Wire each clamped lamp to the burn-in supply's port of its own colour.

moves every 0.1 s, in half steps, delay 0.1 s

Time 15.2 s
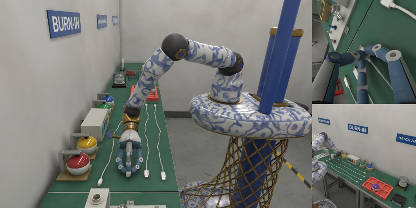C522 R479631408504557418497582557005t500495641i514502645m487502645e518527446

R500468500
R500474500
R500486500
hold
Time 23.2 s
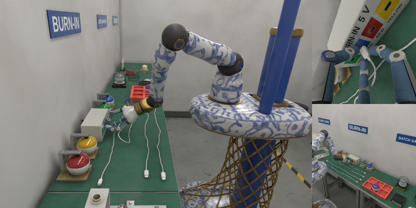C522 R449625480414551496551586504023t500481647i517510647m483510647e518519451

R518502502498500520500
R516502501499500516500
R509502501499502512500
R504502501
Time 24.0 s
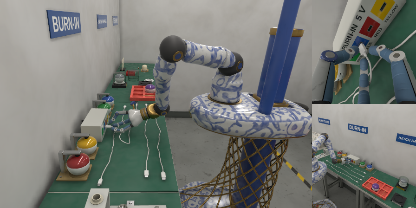C522 R452625481407537496537593502022t500481647i517510647m484510647e516529448

hold
hold
Rt500506497i492495496m508496496
Rt500502500i498498500m502499500
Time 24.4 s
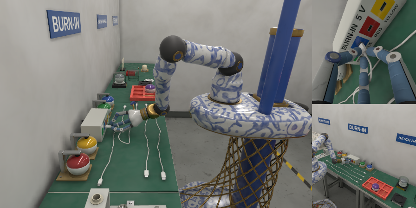C522 R452625481407538496537593502011t500487647i512507647m488507647e516529448

Rt500505498i494496497m506497497
R497500501t500508496i490494494m510494494
R493500500t500499501i501501501m499501501
R491500499
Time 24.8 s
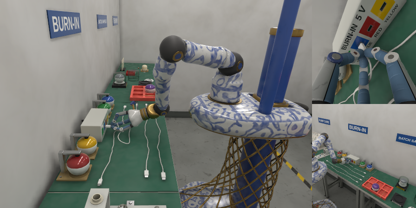C522 R452625481407538496538593502001t500493644i508504645m492504645e516529448

R488500499t500498502i503503502m497503502
R490500500t500502499i496498498m505498498
R490498500t500505498i492495496m508495496
R488498499t500504498
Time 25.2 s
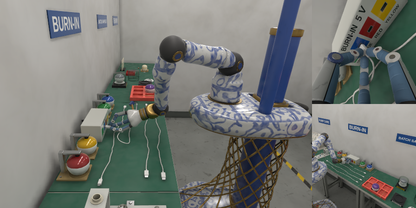C522 R451625481408538496538592502008t500491646i511507647m489507647e516529448

R487498498
R483498496t500501499
R481498496
R479498498
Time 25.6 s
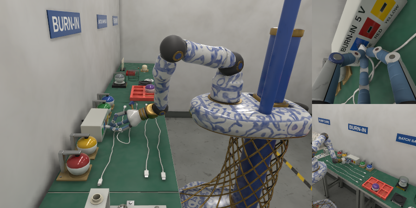C522 R451626481408539497538592502005t500494644i511507647m489507647e516529448

R481498499
hold
hold
hold
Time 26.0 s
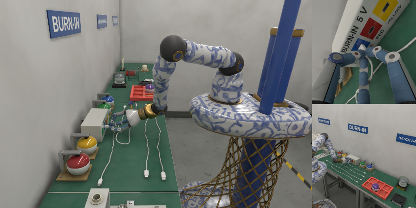C522 R450625480408538496538592502004t500494644i511506646m489506646e516529448

hold
hold
R490500500i493496497
R496498499t500496501i497499498m504499498
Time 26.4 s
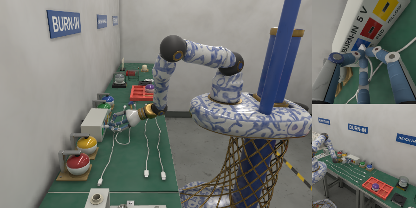C522 R450625480408538496538592502004t500494644i511506646m489505646e516529448

R500498500t500488502i504503500m496503500
R504500501t500487502i506504500m494505500
R512500501i507505501m493505501
R517498500t500496501i504503501m496503501
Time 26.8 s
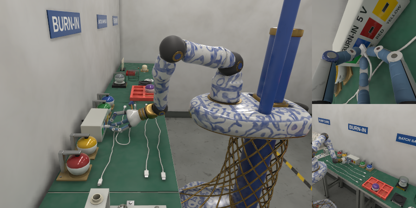C522 R451625481407538496538593502017t500483646i514508646m486508646e516529448

R528486495500496500500e504488498
R538478487500490500500e507478497
R541478468501480498500
R540484449503468495500
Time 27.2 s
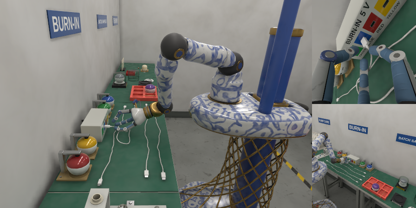C522 R457622478408538492538592504023t500481647i517510647m483510647e517527447

R536488440505462496500
R534492441505462496500t500498500i502501500m498501500
R528496444503462495500
R529500447503460495500
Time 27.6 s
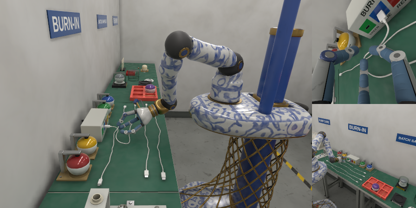C522 R465620465414542470538591518025t500480647i518510647m482510647e520525443

R526502452502460497500
R524504451503460495500e502504494
R523504453503462495500e502504497
R524504454503462495500
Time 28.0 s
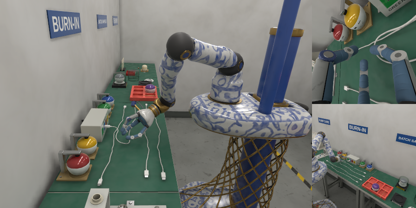C522 R471621454428546448534589531027t500479647i519511647m481511647e522526441

R524504451503460495500
R523504453505462496500
R523504453505462496500
R523504453503462495500
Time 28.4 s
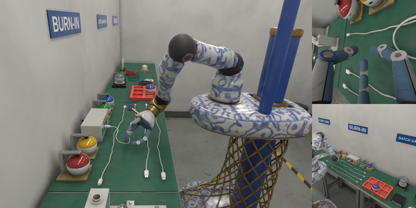C522 R477622443447550432526586543027t500479647i519511647m481511647e523527438

R523504453503462495500
R523504453503462495500
R523504453503462495500
R523504448503462495500
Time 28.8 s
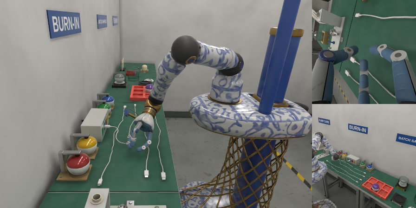C522 R483623432469554421516584551027t500479647i519511647m481511647e526528435

R525506447503462495500
R525508447503462495500
R525514449502468497500
R524518451502476497500
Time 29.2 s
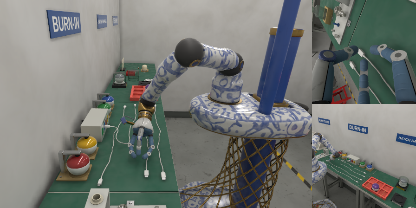C522 R488625421494557418503582556027t500479647i519511647m481511647e529530432

R519516462501482498500e516516480
R514510473501488498500
hold
R502502497
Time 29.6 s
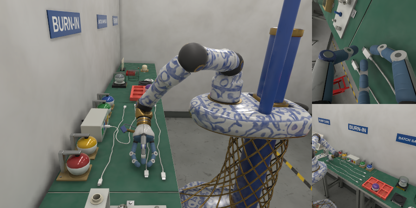C522 R492628414504558418498582558027t500479647i519511647m481511647e531533428

hold
hold
hold
R502502497
R506504495
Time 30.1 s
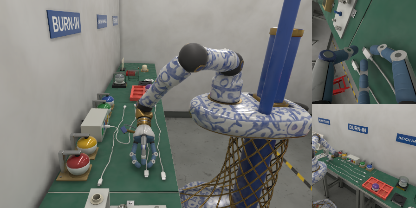C522 R493628413504558418498582558027t500479647i519511647m481511647e532533428

R507506493
R506506495499500502500
R506506495
R507504493
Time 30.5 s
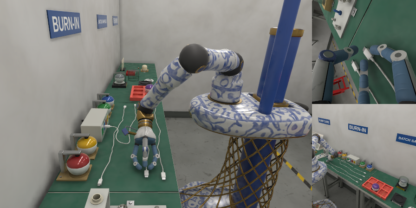C522 R494630412504557418497582557027t500479647i519511647m481511647e532534427

R507504493
R506506495
R504510498
R502512501
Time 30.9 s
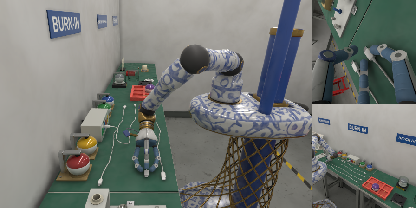C522 R495631410504557418497582557027t500479647i519511647m481511647e533534427

R499512502
R500512500
R500498500
hold
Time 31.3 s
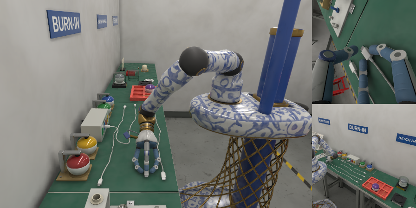C522 R495633411504557418497582557026t500479647i519508646m481509646e532536427

Rm500502500
Rm500501500
R500500500
hold
Rt500503500i498499500m502499500
R500504500t500505500i493496500m507496500
R500506500t500505500i491495500m509495500
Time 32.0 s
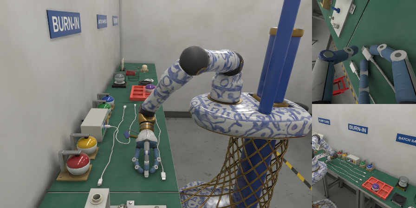C522 R495632411504557418497582557026t500479647i519510647m481511647e533535427

R500508500t500505500i495498500m505498500
R500508500t500505500i500501500m500501500
R501506498t500501499i496500498m504500498
R501506498t500503498i492499497m509498497
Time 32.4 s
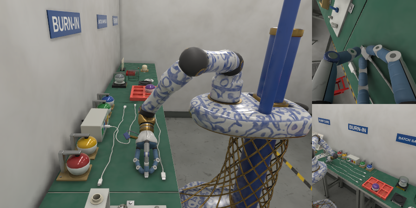C522 R495633411504557418497582557015t500485647i514505647m485506647e532536427

R501506498t500504497i489497496m511497496
Rm511498496
Ri489499496
hold
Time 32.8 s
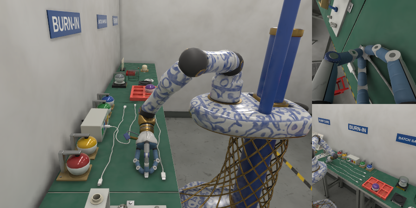C522 R495634411504557418497582557009t500490644i514502646m486502646e532537427

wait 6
R499496497t500501499i488499495m512499495
R499492497t500505498i484497492m516496492
R501484498t500505498i483496492m517496492
R501476498
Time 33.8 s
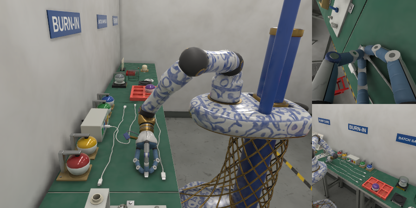C522 R495633411504557418497582557007t500493642i513502646m487502646e532536427

R500470500m517496492
R500466500i483497492
R500468500
R500474500
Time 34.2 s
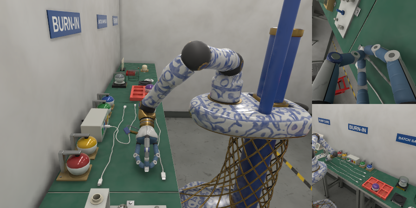C522 R495628411503557418497582557005t500495642i513501646m487501646e534531427

R500486500
hold
hold
hold
R494492515500508500500
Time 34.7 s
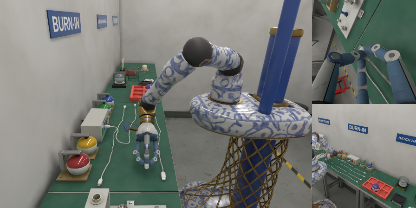C522 R495624410504557418497582557005t500495642i513501646m487501646e535528427

R487484530499518502500
R478476546499528502500
R473472557500534500500e497474512
R475476558500538500500
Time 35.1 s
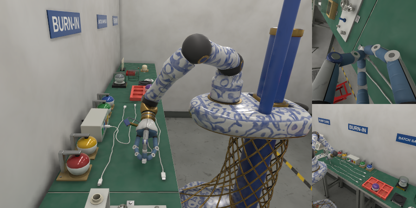C522 R493622415496557418502582557005t500495642i513501646m487501646e534525429

R477484555499538502500
R477494552499538502500
R475500551499540502500
R476502549500540500500
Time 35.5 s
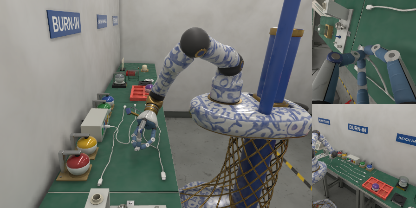C522 R487618428470556423519583553005t500495642i513501646m487501646e532521432

R479502549500538500500
R479502549499538502500
R477502547499538502500
R477502547500540500500
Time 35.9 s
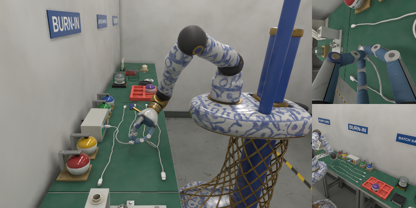C522 R482618438452556432531583546005t500495642i513501646m487501646e530520434

R477502547500540500500
R477500547501540503500
R477500547501538503500
R477502547500540500500
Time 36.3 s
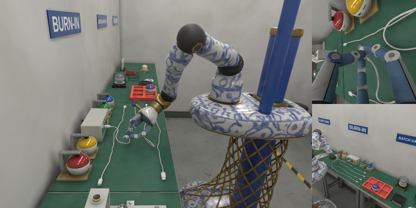C522 R475618450432554451543584533005t500495642i513501646m487501646e530518435

R477502547500540500500
R478502546499538502500
R477502545499538502500m517497491
R469506542500540500500
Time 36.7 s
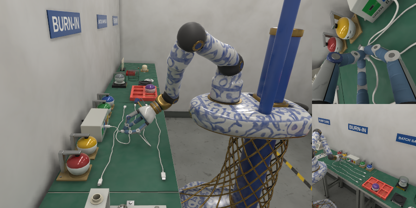C522 R470619461421554471551584518005t500495642i513501646m487501646e530517436

R461512536500538500500
R453518523502532501500
R449524511502524501500m517498492
R457522502500516500500
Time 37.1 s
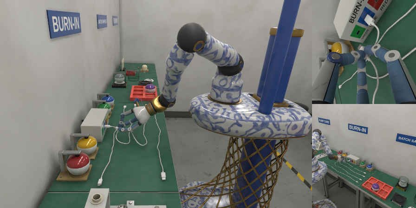C522 R462621469416553493553585504005t500495642i513501646m487501646e530518435

R470514498500510500500
R487508498
R497502498t500502499i482496491m518496491
hold
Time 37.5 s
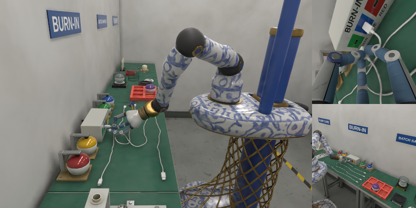C522 R455625469415553500553585499005t500495642i513501646m487501646e529522434

hold
R490498500500498500500
R480498501501496498500
R477498501
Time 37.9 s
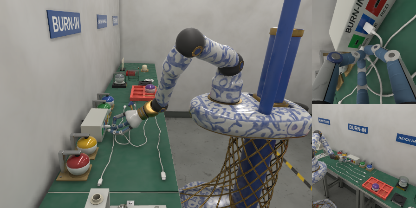C522 R454625469415553500553585500005t500495642i513501646m487501646e529522434

R482498502499498497500
R488500499
R494502498
R497504498
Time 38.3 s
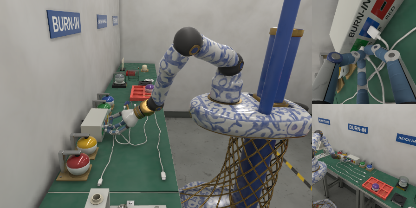C522 R450625469416555498555584501005t500495642i513501646m487501646e527521436

R497502498
R497502498
R495502497
R494500498
